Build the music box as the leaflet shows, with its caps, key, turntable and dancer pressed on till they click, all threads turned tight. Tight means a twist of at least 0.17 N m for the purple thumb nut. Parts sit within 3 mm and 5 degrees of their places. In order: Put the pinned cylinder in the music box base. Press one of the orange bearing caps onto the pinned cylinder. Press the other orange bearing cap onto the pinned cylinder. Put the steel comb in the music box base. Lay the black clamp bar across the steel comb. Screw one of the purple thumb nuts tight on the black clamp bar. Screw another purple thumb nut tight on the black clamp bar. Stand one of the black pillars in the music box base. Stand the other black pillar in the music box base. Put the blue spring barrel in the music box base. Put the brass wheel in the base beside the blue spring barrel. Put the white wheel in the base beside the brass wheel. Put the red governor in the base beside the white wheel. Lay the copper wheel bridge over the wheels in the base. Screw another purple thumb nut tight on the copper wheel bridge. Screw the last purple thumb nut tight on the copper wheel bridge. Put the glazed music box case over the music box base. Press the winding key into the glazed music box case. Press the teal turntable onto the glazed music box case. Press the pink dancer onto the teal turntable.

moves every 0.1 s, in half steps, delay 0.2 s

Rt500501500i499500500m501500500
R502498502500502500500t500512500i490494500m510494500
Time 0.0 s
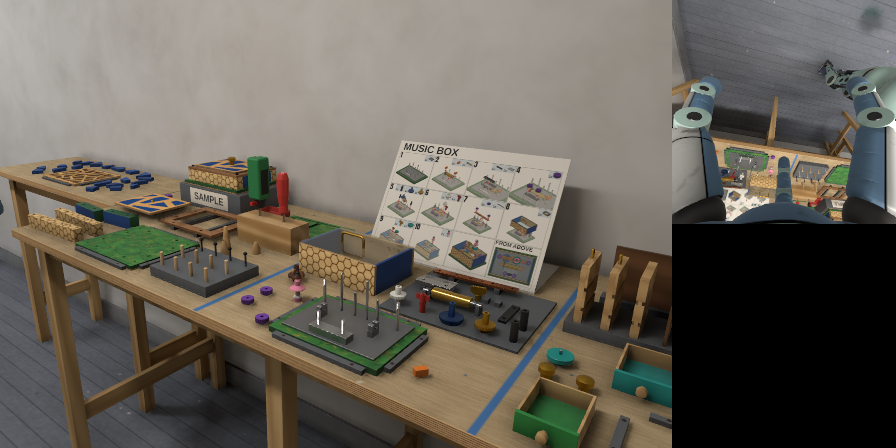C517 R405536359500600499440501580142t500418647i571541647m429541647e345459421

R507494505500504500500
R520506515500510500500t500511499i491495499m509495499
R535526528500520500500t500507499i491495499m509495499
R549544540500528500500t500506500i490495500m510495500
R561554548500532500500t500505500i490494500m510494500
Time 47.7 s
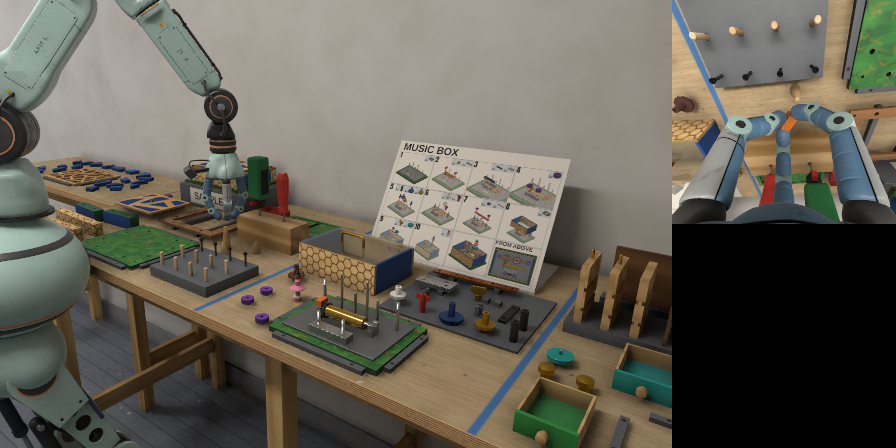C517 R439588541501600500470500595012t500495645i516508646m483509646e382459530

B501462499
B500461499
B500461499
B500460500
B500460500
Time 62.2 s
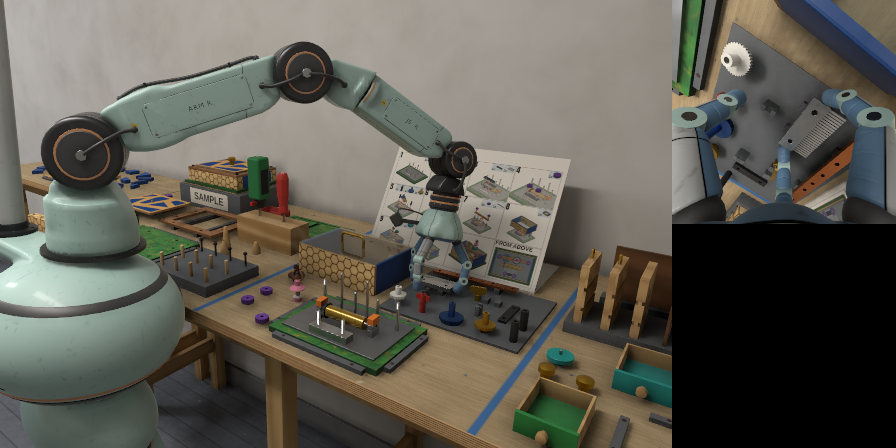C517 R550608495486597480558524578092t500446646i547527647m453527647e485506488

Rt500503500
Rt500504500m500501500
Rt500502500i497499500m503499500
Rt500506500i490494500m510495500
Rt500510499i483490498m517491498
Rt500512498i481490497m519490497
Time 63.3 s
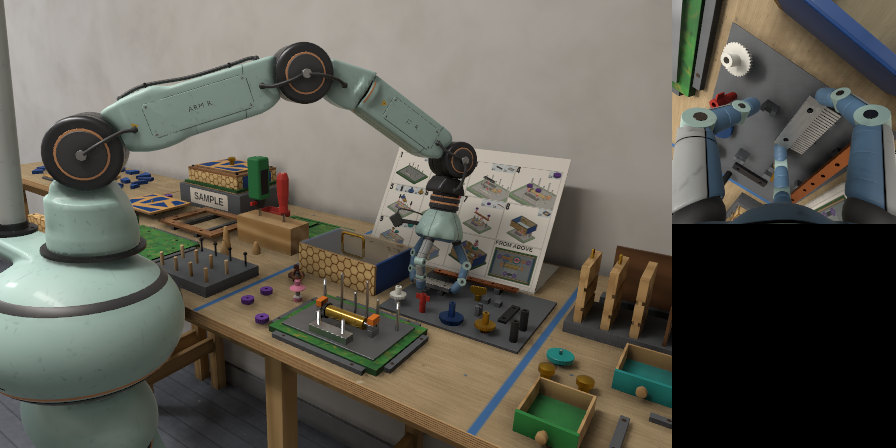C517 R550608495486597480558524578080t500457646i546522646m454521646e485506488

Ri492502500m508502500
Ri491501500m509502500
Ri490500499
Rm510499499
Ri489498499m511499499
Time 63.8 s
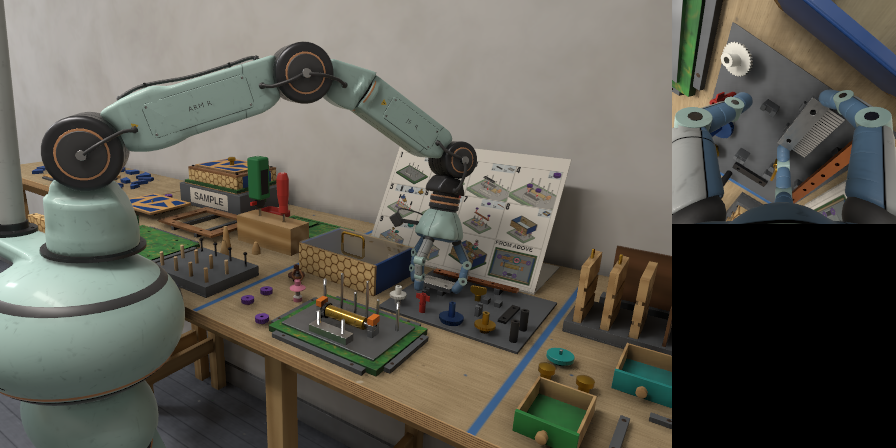C517 R550608495486597480558524578086t500452647i546526647m454526647e485506488

Ri488498499m512498499
R500498500i487497499m513498499
R500482500m513497499
R500462500i486496499m514497499
R493434493i485496499m515497499
R484418484i484496498m515496498
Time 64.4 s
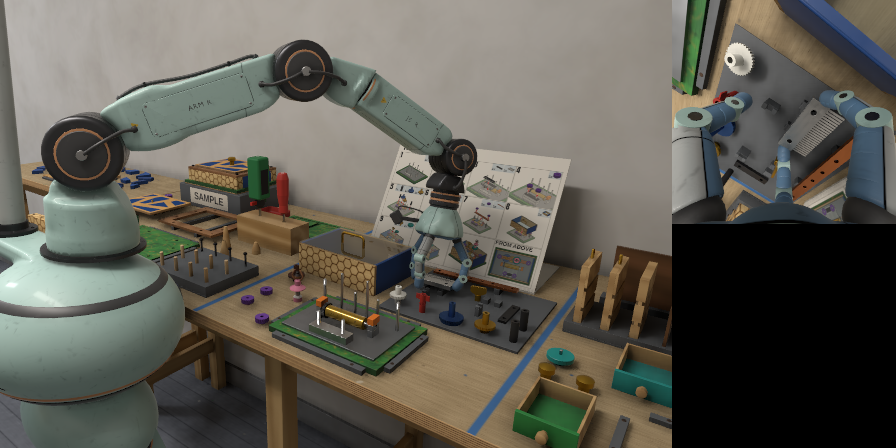C517 R550605495486597480558524578086t500452647i546526647m454526647e484505488

R464426465i484496498m516496498
R446448447i483495498m517495498
R432468433502500500500i482495498m518496498
R424482426502502498500m518496498
R423486424502502498500i481496498m519496498
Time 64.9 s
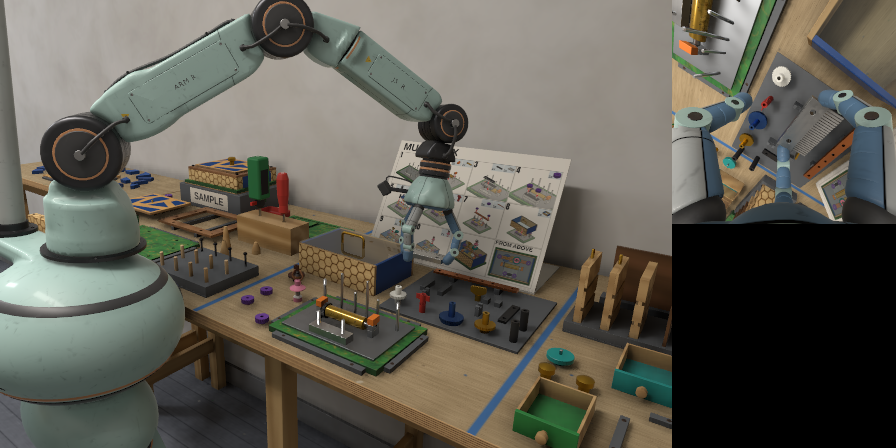C517 R541589486487597480558524578085t500452647i545525647m455525647e477488484

R421486422502500500500
R421488422502500500500i480496497m520495497
R423490424502500500500i479496497m521495497
R425488424502500500500m522495497
R425488424502500498500i478496497
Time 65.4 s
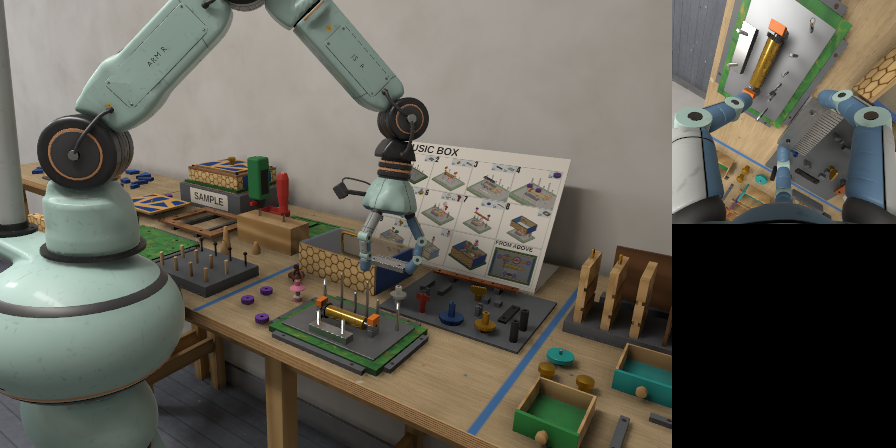C517 R520586466488598483559521578085t500452647i545524647m455525646e463469473

R426498428i477496497m523495497
R433508435m524495497
R451522454500500500500i476496496
R469532470m525495496
R482540482i475496496
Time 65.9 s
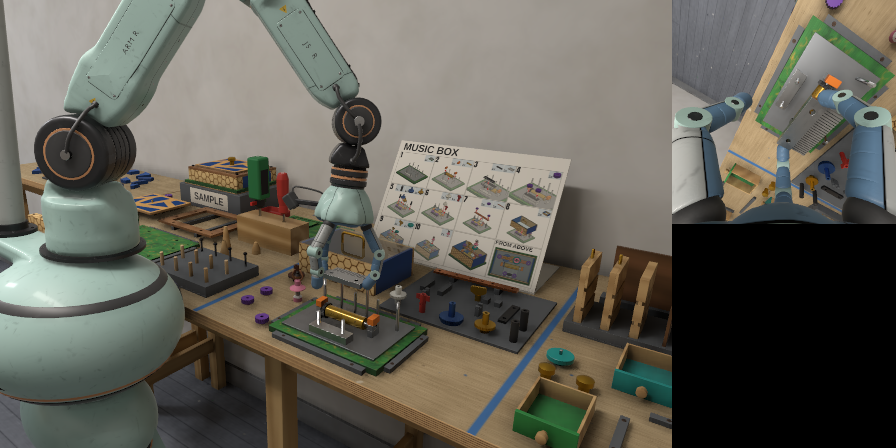C517 R501586447490598485559518579084t500452647i545524647m455524647e452458464

R489542489i474495496m526495496
R495538495
R498528498i473495495m527495495
R500514500i472495495m528495495
hold
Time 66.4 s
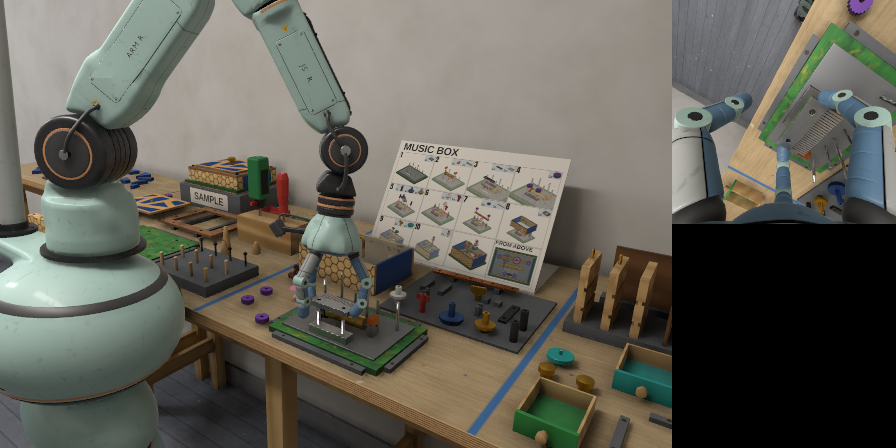C517 R497596443489598485559519579084t500452647i545524647m455524647e456462461

R500500500i471495495m529495495
hold
Ri470495494m530495494
hold
Ri469495494m531495494
Ri468495494
Rm532494494
R500504500502502498500i467495493m533494493
R498508500502502496500
R498512500i466495493m534494493
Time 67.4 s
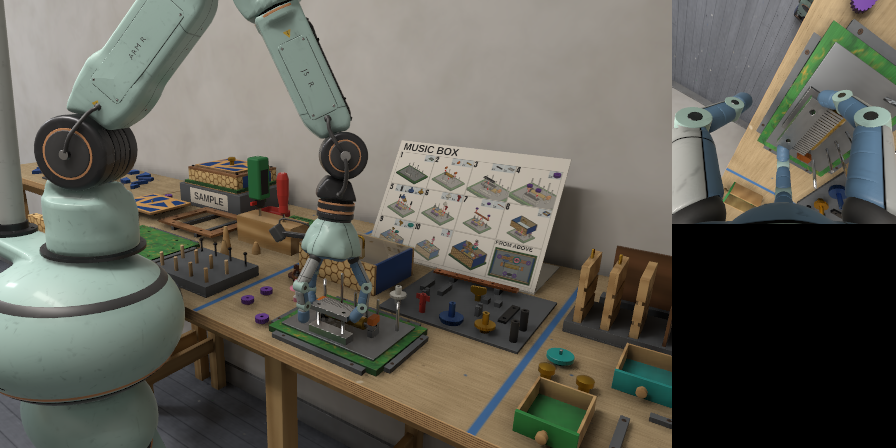C517 R497597443490598485559518579084t500452647i545524647m455524647e458463461

R500512500
R500506502502500500500i465494492m535494492
hold
R500500500i464494492m536494492
hold
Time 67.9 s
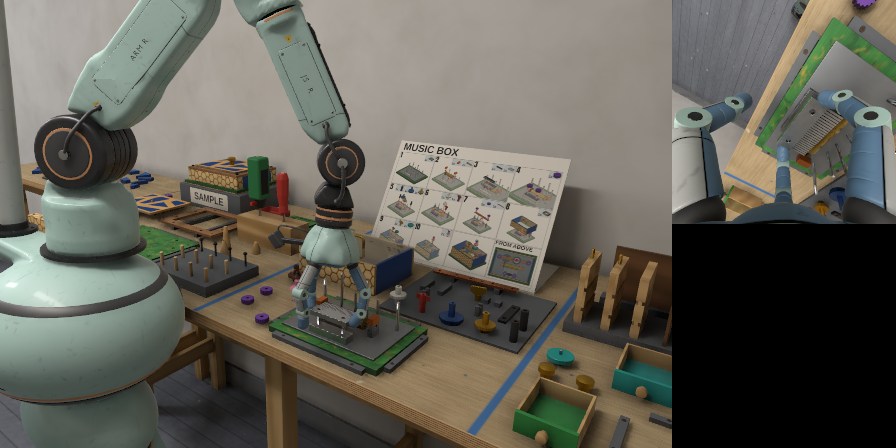C517 R497600443491599486560517578084t500452647i545524647m455524647e459464461

Ri463494491m537494491
R500500500
R500510500i462494491
R500522500m538494491
R500524500i461494490
R500518500m539494490
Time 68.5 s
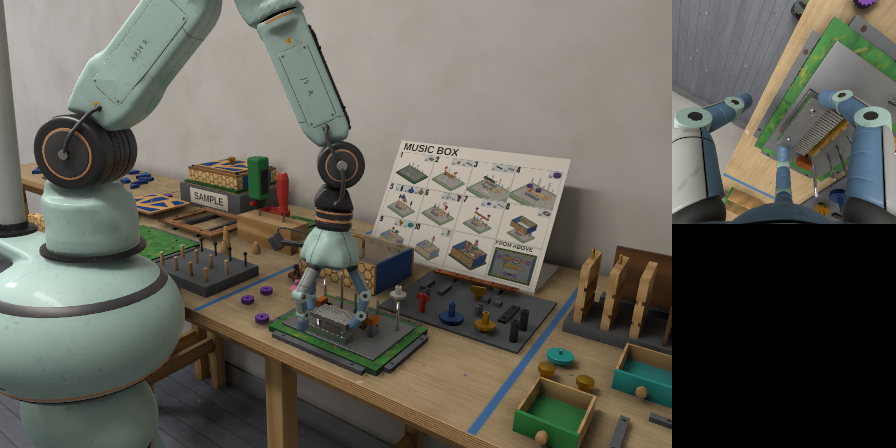C517 R497602443491599486560516578084t500452647i545524647m455524647e460464460

Ri460494490
Rm540494490
Ri459494489
R500500500m541494489
Ri458493489
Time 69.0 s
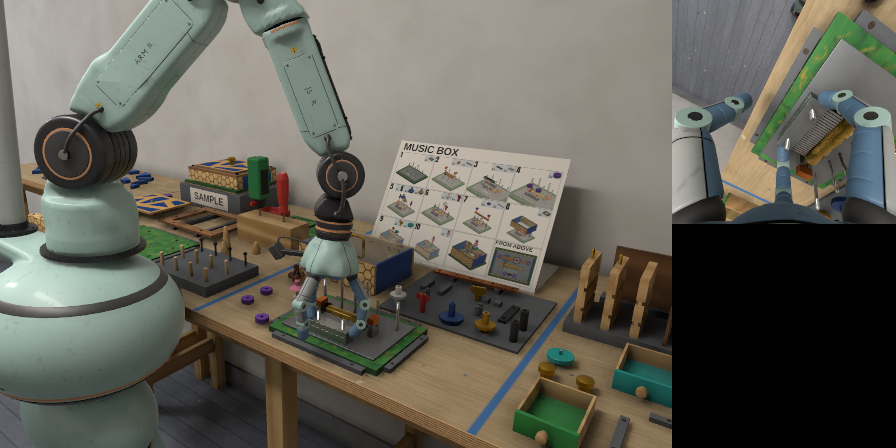C517 R497605443491599486560516578084t500452647i545525647m455524647e462467460

Rt500493500i463497492m536497492
Rt500490500i466499493m533500493
Ri467500494m533500494
Ri468501494m532501494
Ri469501494m531501495
Ri470501495m530501495
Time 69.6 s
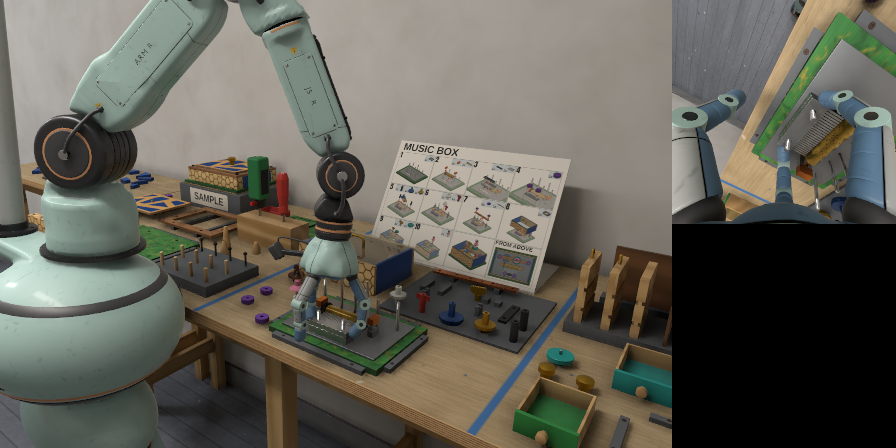C517 R497605443491599486560516578091t500443647i545526647m455526647e462467460

Ri471502495m529501495
Rm528501496
Ri473502496m527502496
Ri474503496m526502496
Ri475503496m525502496
Ri476503497m524502497
Ri477503497m523502497
Ri478504497
Ri479504497m522502497
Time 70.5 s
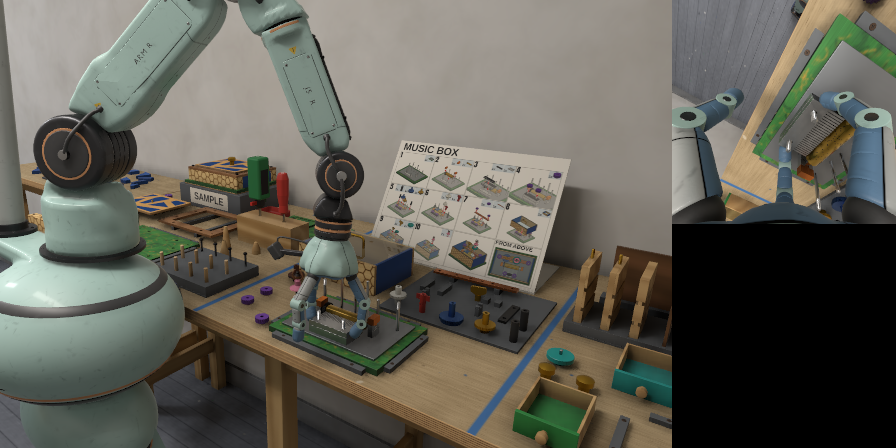C517 R497605443491599486560516578094t500442647i545528647m455528647e462467460

Ri480504497m521502497
Ri481504498m520502498
Ri482504498m519502498
Ri483505498m518503498
Ri484505498m517503498
Ri485505498m516503498
Ri486505499m515503499
Ri487505499m514503499
Ri488505499m513503499
Ri489504499
Ri490504499m512503499
Ri491503499m511503499
Ri492503500m510503500
Rm509503500
Ri493502500m508503500
Ri493502500m507502500
Ri494501500m506502500
R502498502i495501500m505502500
R502484502i496501500m505501500
R502462502i496500500m504501500
R508434503i497500500m503500500
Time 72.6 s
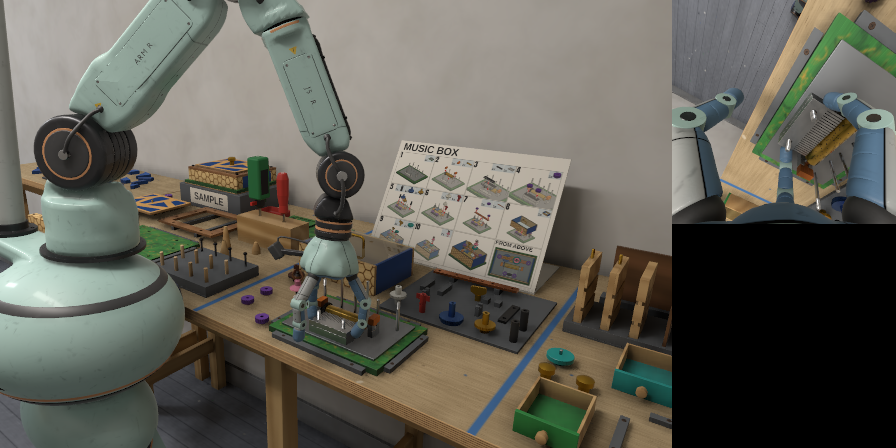C517 R497604443491599486560516578097t500442647i546531647m454531647e461466460

R518414504500498500500i503498500m496498500
R539422511500484498500i506497500m493498500
R560440517500468498500i506498500
R582466522500456498500
R597484528500448496500i502500500
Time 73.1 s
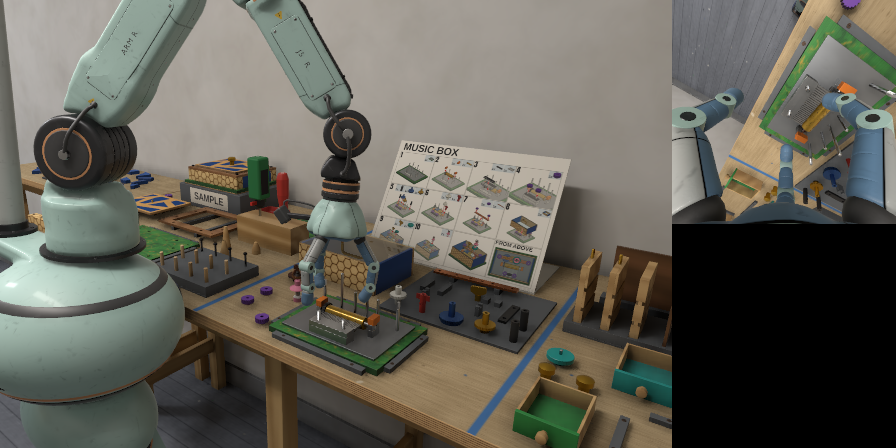C517 R502588444493599486556516581096t500442647i546530647m454530647e452459462

R603496529500446496500
R603498529499448496500
R603500529499450496500
R601502531497450496500
R603502531495448495500
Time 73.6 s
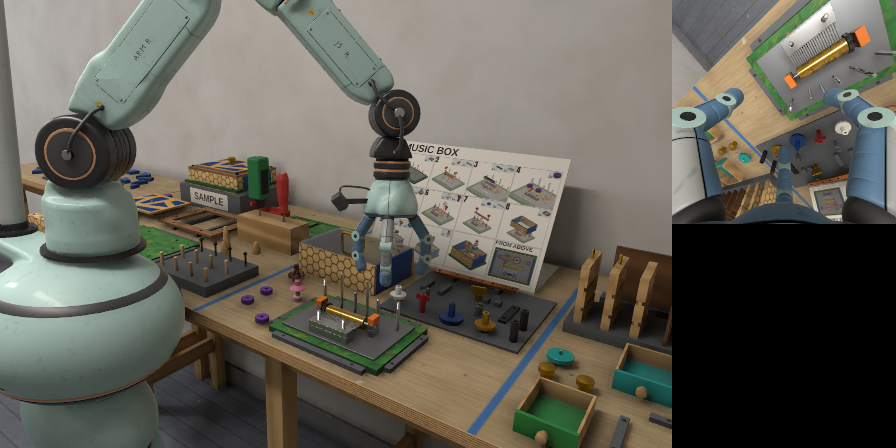C517 R527582451502599484514515598099t500442647i550529647m451529647e460464465

R603502531495448495500
R603502529495450495500
R605500529493450495500
R605500529491448495500
R602502527491450495500
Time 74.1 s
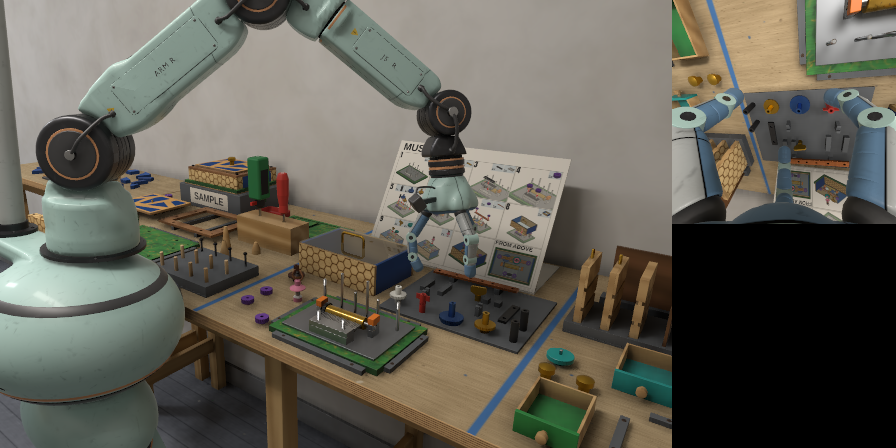C517 R555582459512598483469520593099t500442647i550529647m451529647e472478469

R594506526490452497500
R586510525490456497500
R564516518490466497500
R543524511492476497500
R527536507496486498500
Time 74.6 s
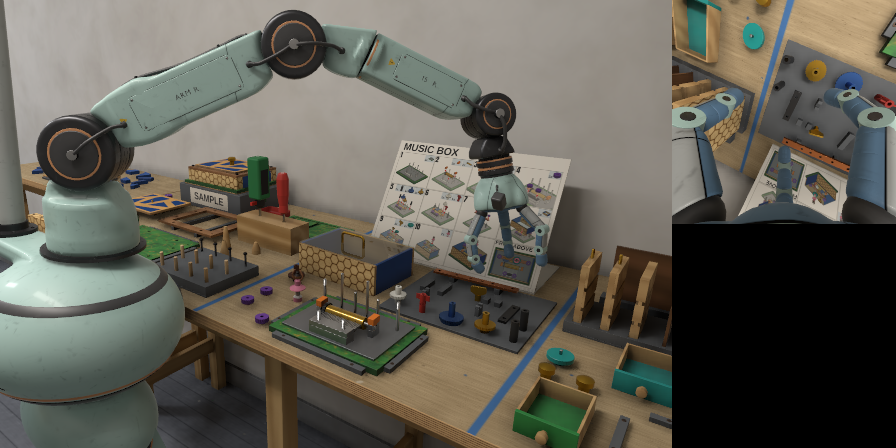C517 R583583467522596482430529565099t500442647i550529647m451529647e486501472

R522546505
R514540504
R506532501
R500516500
hold
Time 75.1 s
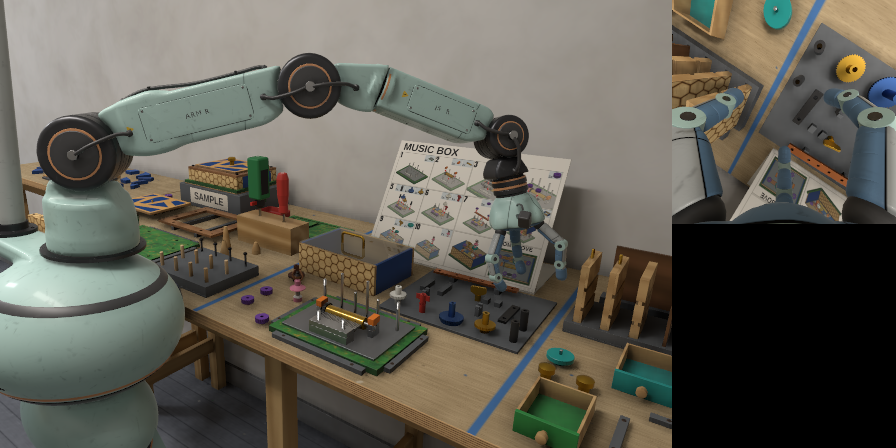C517 R589592469525595481425531558099t500442647i550529647m451529647e489512473

hold
hold
hold
R500512500t500501500m500499500
R500526500
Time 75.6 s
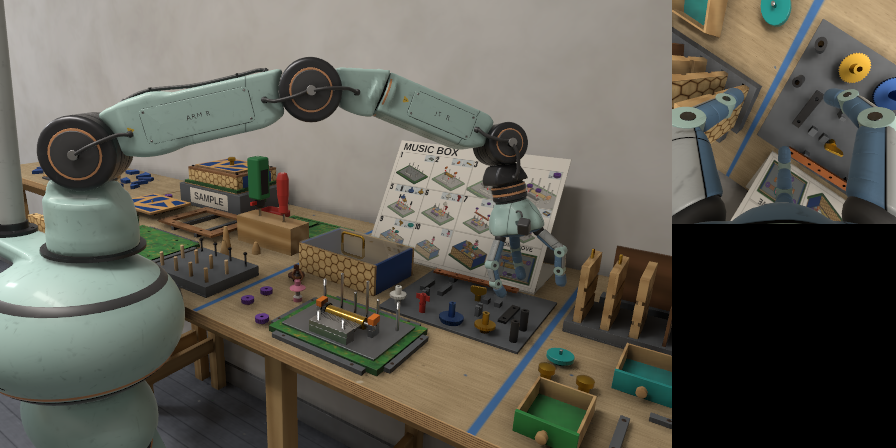C517 R589594469525595481425531558099t500442647i550529647m451529647e490512473

R500542502
R500550502500498500500
R500546502
R500534500
R500524500
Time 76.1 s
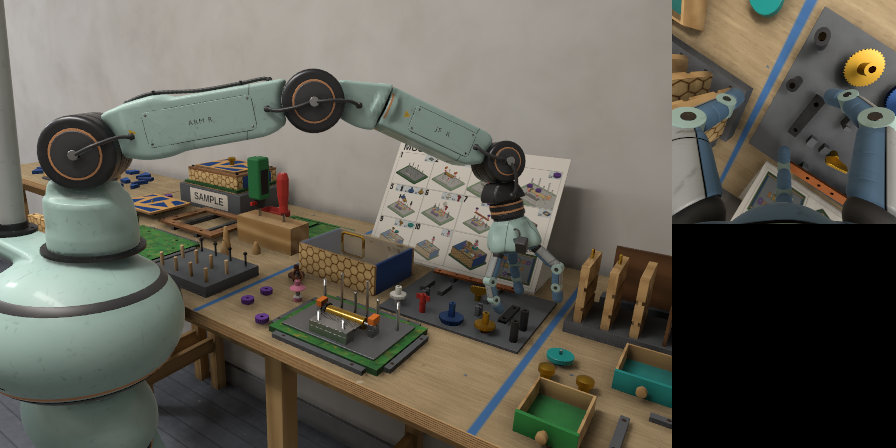C517 R589604469525595481424531558099t500443647i550529647m450529647e491517473

R500518500
R500512500
hold
Ri499500500
hold
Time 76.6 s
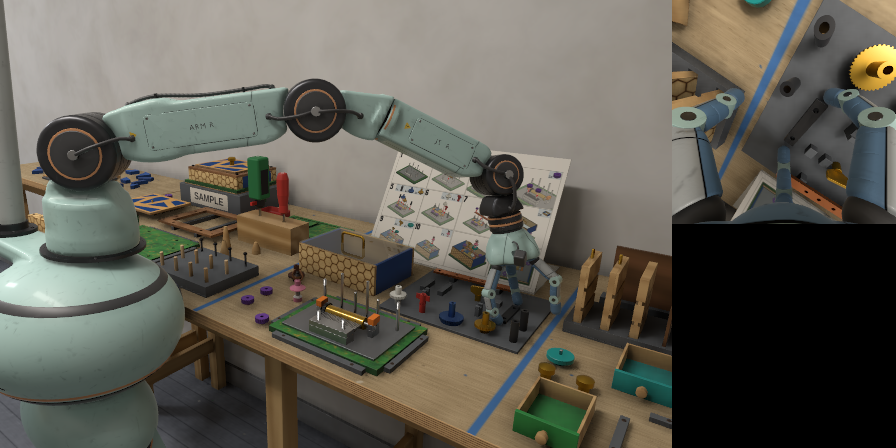C517 R589608469525595481424531558099t500443647i550529647m450528647e491521473

Rt500506500i495497500m505498500
Rt500512500i490494500m510495500
Ri490494500m510495500
Rt500507500i489494500m510495500
Rt500499500i498500500m502500500
Rt500502499i494498499m506497499
Ri494498499m507498499
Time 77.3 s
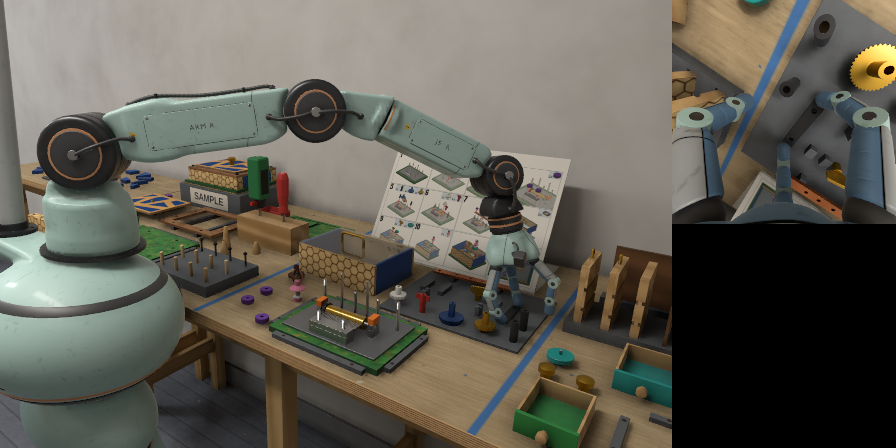C517 R589609469525595482424531558080t500454647i543523647m457524647e491521473

Rt500506499i491497499m509496499
Rt500506500i490496499m510496499
Rt500506500i490496499m510496499
Rt500505500i489496499m512496499
Rt500504499i487496498m513496498
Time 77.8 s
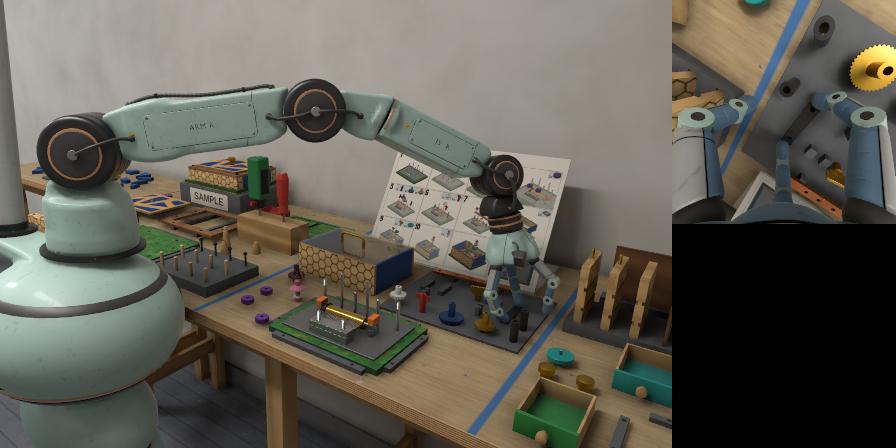C517 R589609469525595482424531558072t500458646i540520646m460521646e491521473

Rt500504499i486496498m514496498
Rt500496501i496502500m505501500
Ri495502501
Ri494502500m506502500
Ri493503500m507502500
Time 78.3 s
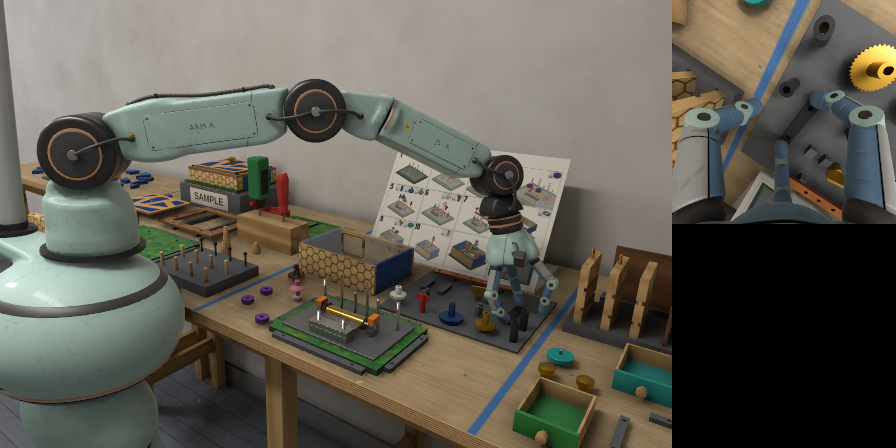C517 R589609469525595482424531558068t500462646i540518646m460519646e491521473

Ri492503500m509502500
hold
Ri491503500m510502500
Ri490502499m511501499
R500502500i489502499m512501499
R500486500i488502499m513501499
R498464500
R490434499i487500498m514499498
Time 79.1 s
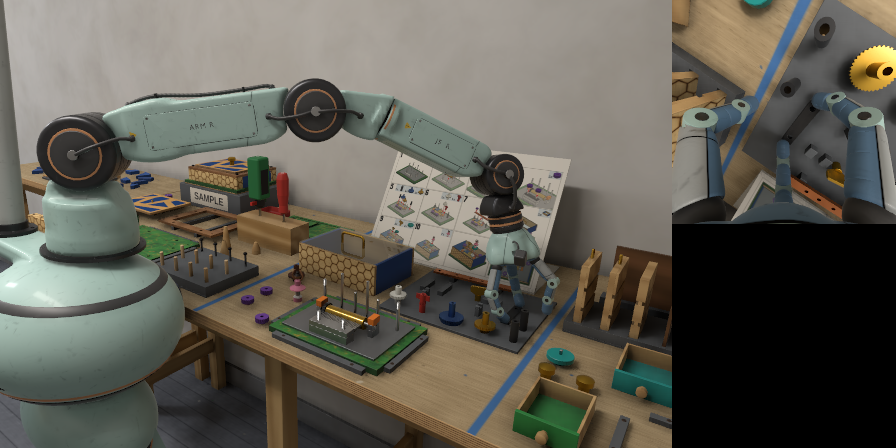C517 R589608469525595481424531558072t500459646i540522647m460522647e491520473

R476416495502504500500i486498497m515497497
R451426486504522502500m516496497
R428448479505542505500i485497497
R410470475505550507500i484496497m517495497
R399480471505554507500i483496496m518495496
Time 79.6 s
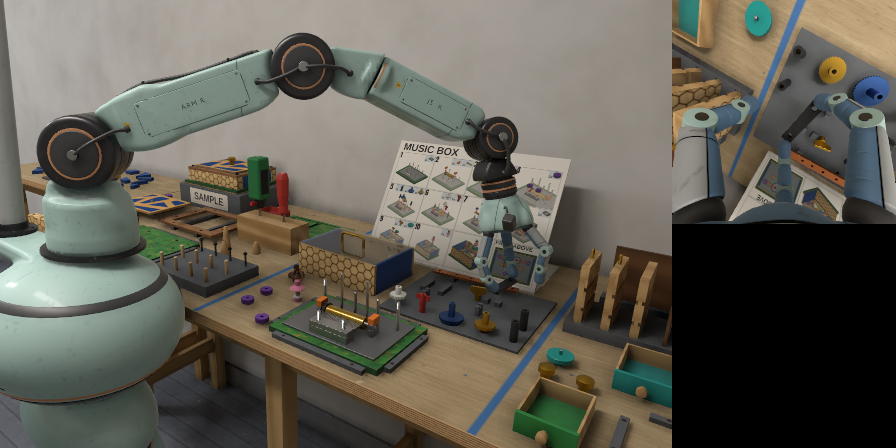C517 R581591467523596481431530566073t500459646i540524647m461523648e487504473

R393486469503556506500i482495496
R393486469501554506500i481495496m519495496
R395486469499554508500m520495495
R393486471497554508500i480495495
R393488471495554505500i479495495m521496495
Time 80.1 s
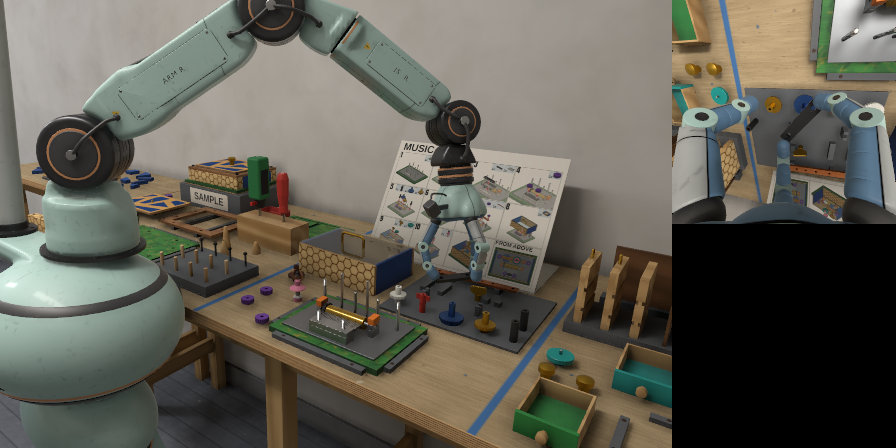C517 R554586459508597477470525592072t500459646i540522647m461521647e475482471

R393488469493554505500i478494495m522496495
R393486469493554505500i477495494
R395486469492554503500i476495494m523496494
R395488471490554503500i475495494m524496494
R399492471487554504500m525497494
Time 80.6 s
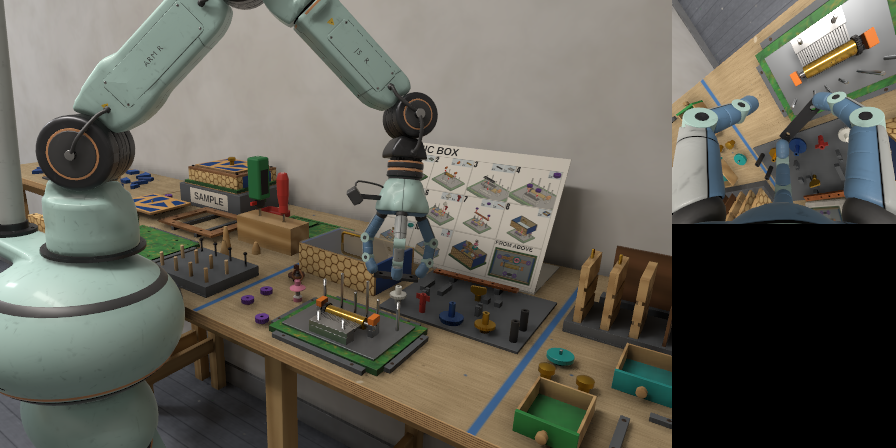C517 R525582451493596473516528595071t500459646i540521647m461520647e464468469

R416502476488548503500i474495493
R436514480488542503500i473494493m526497493
R455522486492528503500i472494493m527497493
R471528492496514501500
R480536496i471494492m528497492
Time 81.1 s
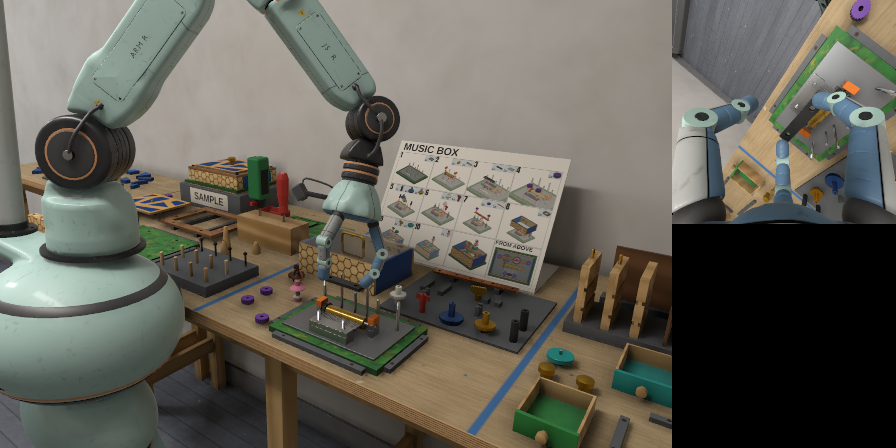C517 R501584444478593469554538575071t500459646i540521647m461520647e456462467

R484544496i470494492m529497492
R490540497i469494492
R496530498i468494491m530497491
R498516500m531497491
Ri467494490
